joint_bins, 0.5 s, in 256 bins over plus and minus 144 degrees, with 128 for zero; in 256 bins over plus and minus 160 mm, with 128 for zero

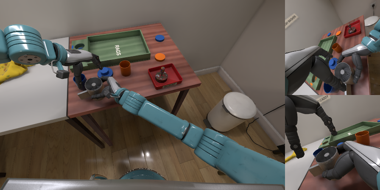R joints 39 -2 -62 80 0 -29 100, 495 213 43, 2 90 -44, 100 -2 0, 62, tips 16 8 124, 21 85 125, 4 86 125. L joints 118 59 -122 120 63 -42 46, 501 212 127, 0 0 -100, -88 47 0, 96, tips 15 10 123, 21 -102 125, 4 -106 125. Torso joints 252. Camera 161 2 513, 55 1 -84, 2 -100 0

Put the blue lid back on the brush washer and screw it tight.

128 128 128 128 128 128 128 126 128 127 129 127 128 128 129 129 128 125 118 131 116 126 123 143 163 128 117 128 128 139 128 128 142 128 128
